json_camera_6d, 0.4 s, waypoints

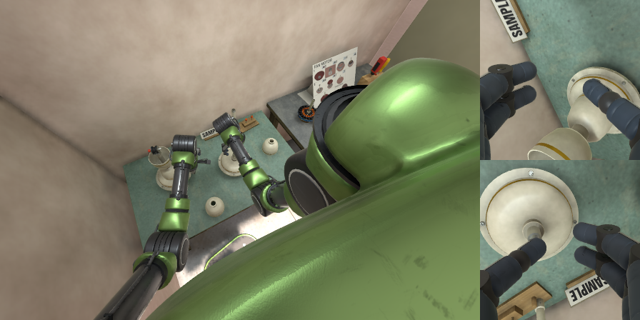R -47 -44 961, -23 46 86, -97 0 -26, 23, tips 0 -21 146, 12 20 147, -12 20 147. L -214 -2 889, -3 -8 100, -11 99 7, 40, tips 0 29 145, 12 -28 147, -12 -28 147. Base. Camera 1065, 0 -49 -87
{"right": {"position": [-0.047, -0.044, 0.961], "rotation": [0.124, 0.886, -0.447, -0.966, 0.005, -0.258], "gripper": 0.023, "thumb": [0.000, -0.021, 0.146], "index": [0.012, 0.020, 0.147], "middle": [-0.012, 0.020, 0.147]}, "left": {"position": [-0.214, -0.002, 0.889], "rotation": [0.993, 0.109, 0.042, -0.112, 0.991, 0.072], "gripper": 0.040, "thumb": [0.000, 0.029, 0.145], "index": [0.012, -0.028, 0.147], "middle": [-0.012, -0.028, 0.147]}, "base": [0.000, 0.000, 0.000]}

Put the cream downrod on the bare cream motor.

{"right": {"position": [-0.046, -0.044, 0.962], "rotation": [0.124, 0.886, -0.447, -0.966, 0.005, -0.259], "gripper": 0.024, "thumb": [0.000, -0.021, 0.146], "index": [0.012, 0.020, 0.147], "middle": [-0.012, 0.020, 0.147]}, "left": {"position": [-0.213, -0.003, 0.890], "rotation": [0.993, 0.110, 0.043, -0.113, 0.991, 0.070], "gripper": 0.040, "thumb": [0.000, 0.029, 0.145], "index": [0.012, -0.028, 0.146], "middle": [-0.012, -0.028, 0.146]}, "base": [0.057, -0.092, -0.056]}
